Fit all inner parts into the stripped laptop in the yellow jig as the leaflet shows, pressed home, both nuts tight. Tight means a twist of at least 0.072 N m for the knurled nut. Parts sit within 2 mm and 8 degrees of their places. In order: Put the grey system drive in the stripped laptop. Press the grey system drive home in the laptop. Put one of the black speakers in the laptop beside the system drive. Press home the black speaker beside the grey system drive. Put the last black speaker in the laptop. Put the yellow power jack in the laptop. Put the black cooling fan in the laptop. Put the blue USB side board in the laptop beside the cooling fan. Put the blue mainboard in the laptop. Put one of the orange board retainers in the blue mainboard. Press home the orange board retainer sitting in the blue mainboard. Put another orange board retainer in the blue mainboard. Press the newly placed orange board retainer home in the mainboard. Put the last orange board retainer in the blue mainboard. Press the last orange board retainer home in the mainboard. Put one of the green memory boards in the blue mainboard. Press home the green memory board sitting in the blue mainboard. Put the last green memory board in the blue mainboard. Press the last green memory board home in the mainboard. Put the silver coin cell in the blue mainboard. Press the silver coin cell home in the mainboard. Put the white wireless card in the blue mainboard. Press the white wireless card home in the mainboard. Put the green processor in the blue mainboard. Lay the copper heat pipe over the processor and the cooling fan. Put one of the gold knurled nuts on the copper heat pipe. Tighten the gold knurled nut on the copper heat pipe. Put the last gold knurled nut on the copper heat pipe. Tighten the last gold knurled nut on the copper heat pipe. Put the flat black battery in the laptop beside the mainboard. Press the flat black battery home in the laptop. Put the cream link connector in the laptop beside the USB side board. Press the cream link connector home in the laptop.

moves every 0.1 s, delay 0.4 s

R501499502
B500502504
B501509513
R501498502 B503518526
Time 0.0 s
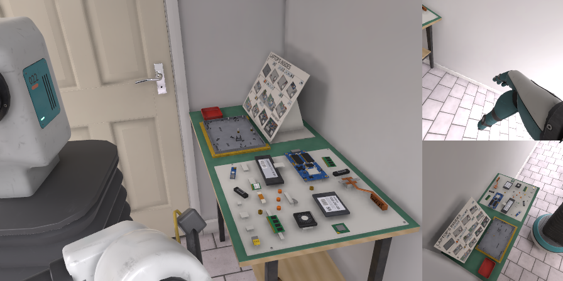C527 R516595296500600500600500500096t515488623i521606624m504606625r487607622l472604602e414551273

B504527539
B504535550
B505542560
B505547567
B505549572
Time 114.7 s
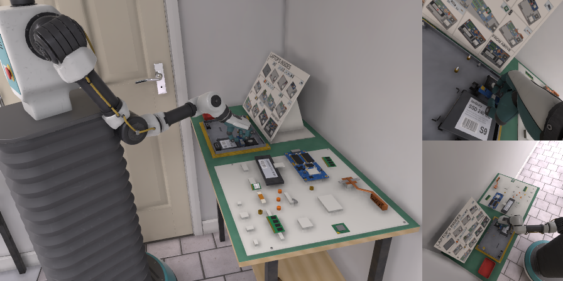C527 R522652546504600503598495518006t518532606i518561608m506544564r490542557l478541552e428605496

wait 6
R499499500499499500500
R499499500498498501500
R500500500497498502500
R500500501496498502500
R500501501
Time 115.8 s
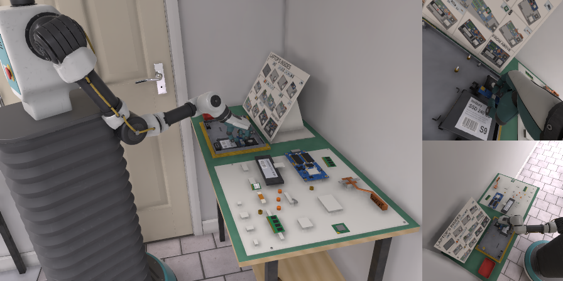C527 R521652546504600502598495519006t517532606i518561608m506544564r490542557l478541552e428605496

R499501501499499500500
R498501500
Rt499502499i501496498
Rt500501500i500499500
Rt500499500i500501500
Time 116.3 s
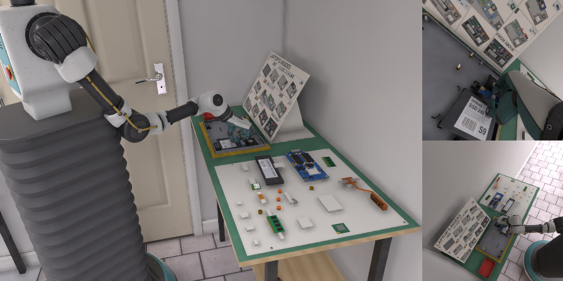C527 R522653546502600498598499522006t517532606i518561608m506544564r490542557l478541552e430604497

Rt500496500i499503500
Rt500495501i499505500
Rt500497500m500500502r500499501l500499501
Ri500503500
Ri500502500r500500501
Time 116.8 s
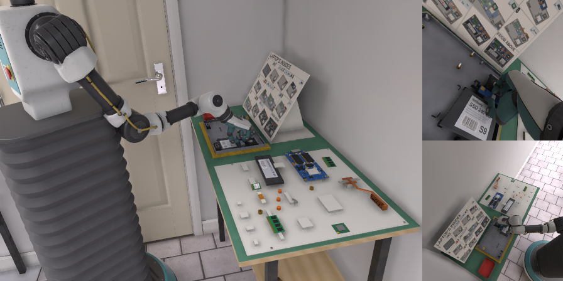C527 R522653546502600497598499522007t517531606i518562608m506544564r490542557l478541552e430604497

hold
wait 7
R499492500
R499484499
R501475496i500499500m500499503r500500502l501500502
R503470490m500499505l501499504
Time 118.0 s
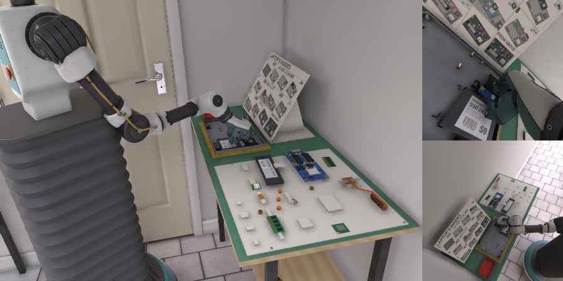C527 R522653546502600498597499522013t517528607i517566608m506544566r490542558l478541553e430604497

R508472477500502500500m500500506
R512480463501503501500m500500505r500500502l500499504
R517490450501503501500
R520496443500504500500r500500502
R521498440500504500500r500500502l501500501
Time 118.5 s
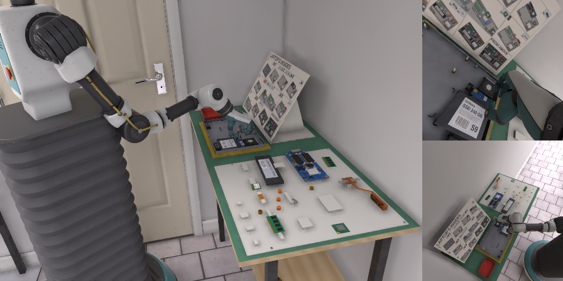C527 R523643543502600498598498522012t517528606i517566608m506543570r490542560l479540556e432604494

R521498439500504500500r500500502
R520498440501504500500r500500502
R521498439501504500500
R521498439500504500500r500499501
R521498439500504500500r500499501
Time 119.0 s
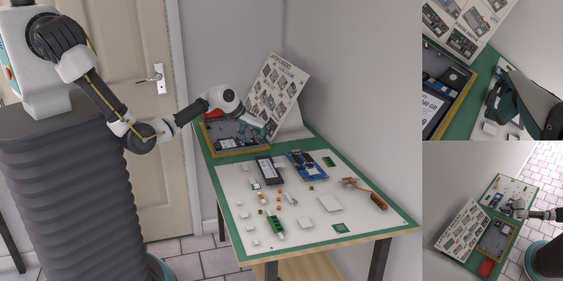C527 R534639514501600499599499515012t517528606i517566608m506543574r490542563l479539559e441605470

R521498440500504500500
R521498441500504500500r500499501
R520498444501504500500
R517498450501504500500
R514498458500503500500
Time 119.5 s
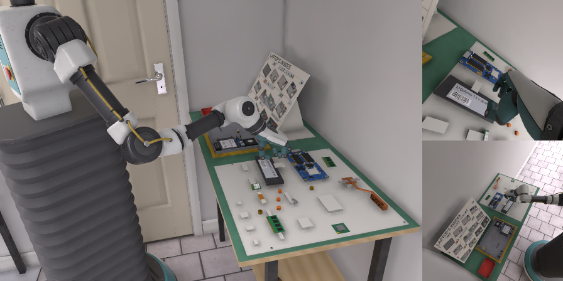C527 R547640482500600499600500508012t517528606i517566608m506543574r490541565l479539559e450595443

R510499468499502500500
R507498479
R504498488500501500500
R501498495
hold
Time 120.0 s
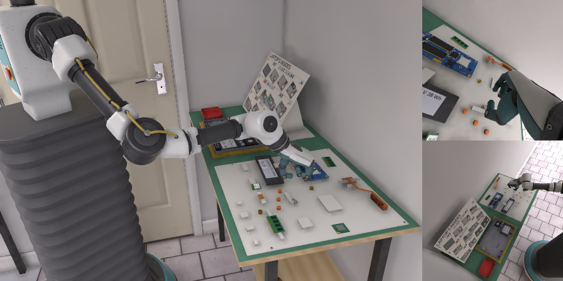C527 R558640455500600501600500502012t517528606i517566608m506543574r490540566l479539559e456585432

hold
hold
hold
hold
R499498502
hold
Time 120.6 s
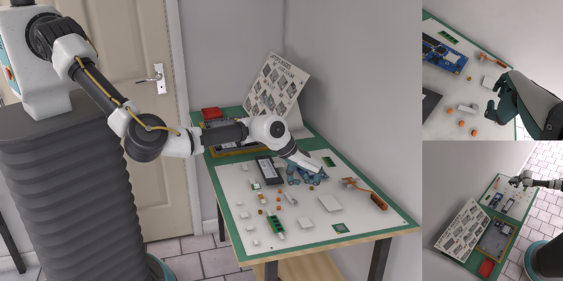C527 R560640450499600500600501500012t517528606i517566608m506543574r490540566l479539559e457584431

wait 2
Rt500500501i500501502m500500501
Rt501494509i499509511m499501512
Rt501479517i500524517m498509532
Rt501469516i503534513m499537547
Rt498468508i506529505m500560538
Ri506515499m502547519
Rt497489498i504506499m502529503
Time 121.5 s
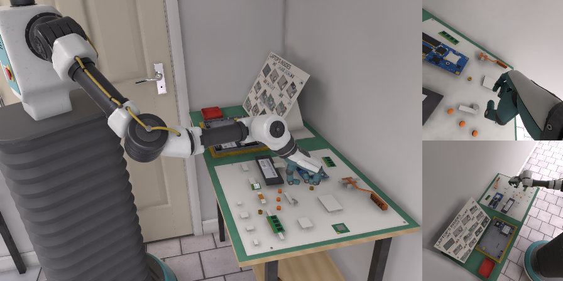C527 R560640451499600501600501500017t518525612i517571616m506543581r490540566l479539559e457584432

Rm501512500
Rm500507500
hold
B503501504
B512505515
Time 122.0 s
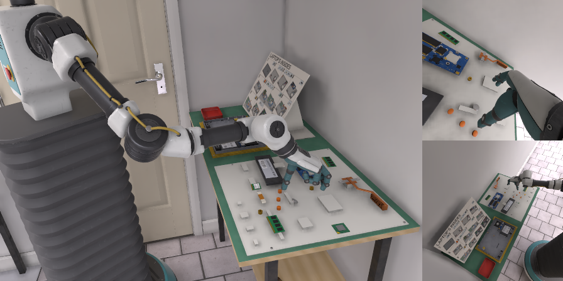C527 R560640451499600500600501500096t516489623i523606624m506601625r490540566l479539559e457584432

B523510530
B532515541
B535516544
B532514541
B524510531
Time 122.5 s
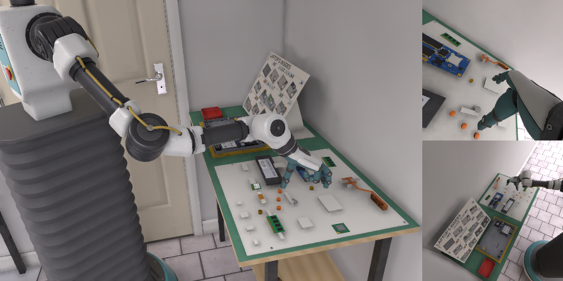C527 R562639458500600501600500503096t515487623i523606624m506606626r490540566l479539559e462584440

B512506516
hold
hold
hold
R500500504
